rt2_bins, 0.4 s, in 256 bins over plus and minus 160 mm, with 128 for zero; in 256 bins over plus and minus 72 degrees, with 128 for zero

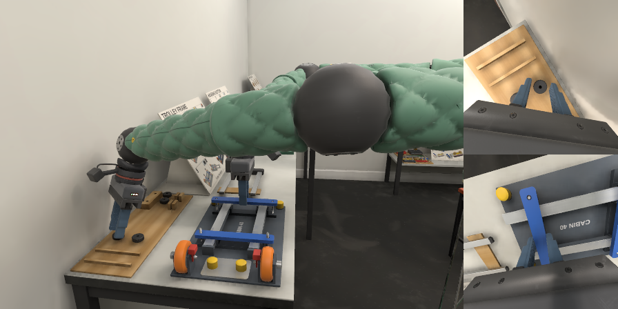R 775 76 854, 0 0 -100, -1 100 0, 23. L 1060 242 833, 24 24 -94, 71 -71 0, 37. Base. Camera 645 860 1218, 19 -94 -29, -98 -19 -3

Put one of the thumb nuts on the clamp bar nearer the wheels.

0 127 128 120 128 128 128 255 129 128 121 128 128 128 255 128 128 128
